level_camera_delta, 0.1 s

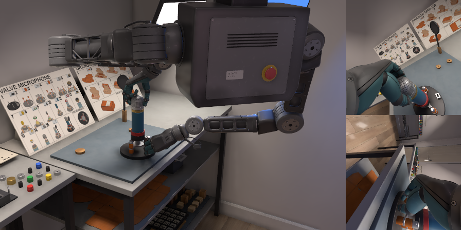R -76 701 1370, -58 62 52, -68 -2 -73, 5, tips 14 33 124, 15 61 125, 6 44 74, -10 40 66. L -126 504 1416, -1 100 0, 93 1 -36, 45, tips 15 -16 124, 24 -76 126, 6 -76 126, -10 -40 66. Base. Camera 738, 1 37 93, 100 -3 0

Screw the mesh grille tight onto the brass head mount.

R505514500499500497496t507502500i502495499m500500499r500500500 L501501499500500500484t501486498i499506499m500506498r500500497
